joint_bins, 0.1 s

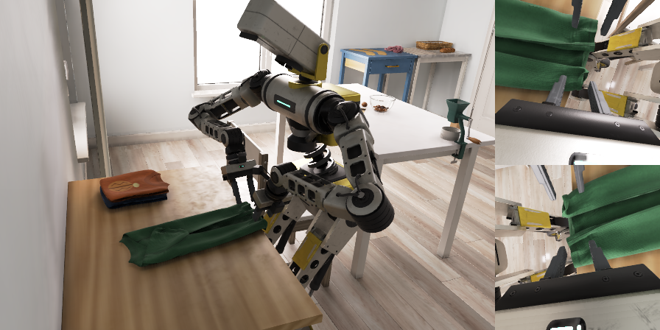R joints 46 45 -85 140 -130 67 1, 217 -31 46, -2 49 -87, 100 1 -2, 43. L joints 51 60 -91 144 -126 57 -4, 216 84 46, -1 -49 -87, -100 -1 2, 42. Torso joints 343. Base. Camera 803 1041 710, -44 -80 -41, -88 47 3

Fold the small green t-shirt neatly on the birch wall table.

130 130 127 128 130 127 122 99 129 129 127 128 130 127 122 97 128 128 128 128
